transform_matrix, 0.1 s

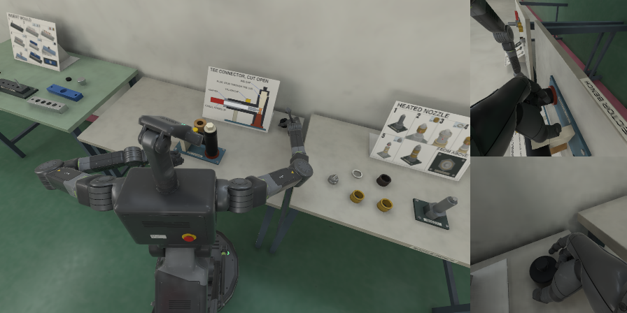R 693 -527 26, 60 40 -69, 55 -84 0, 50, tips 15 2 125, 15 91 126, 7 44 74, -10 40 66, -21 39 60. L 362 75 77, 73 -26 -63, 34 94 0, 28, tips 15 -17 125, 15 -76 126, 6 -44 74, -10 -40 66, -21 -40 59. Base. Camera -331 -190 996, 61 -2 -79, 0 -100 3
right matrix: 0.581 0.550 0.600 0.693 0.379 -0.835 0.398 -0.527 0.720 -0.003 -0.694 0.026; gripper: 0.050; thumb: 0.015 0.002 0.125; index: 0.015 0.091 0.126; middle: 0.007 0.044 0.074; ring: -0.010 0.040 0.066; little: -0.021 0.039 0.060
left matrix: -0.594 0.339 0.729 0.362 0.214 0.941 -0.263 0.075 -0.775 0.000 -0.632 0.077; gripper: 0.028; thumb: 0.015 -0.017 0.125; index: 0.015 -0.076 0.126; middle: 0.006 -0.044 0.074; ring: -0.010 -0.040 0.066; little: -0.021 -0.040 0.059
base: 0.000 0.000 0.000

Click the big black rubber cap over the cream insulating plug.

right matrix: 0.581 0.548 0.602 0.696 0.379 -0.837 0.395 -0.525 0.720 -0.002 -0.694 0.023; thumb: 0.016 0.002 0.124; index: 0.015 0.090 0.126; little: -0.021 0.039 0.059
left matrix: -0.594 0.339 0.729 0.363 0.214 0.941 -0.263 0.075 -0.775 0.000 -0.632 0.077; thumb: 0.016 -0.017 0.125
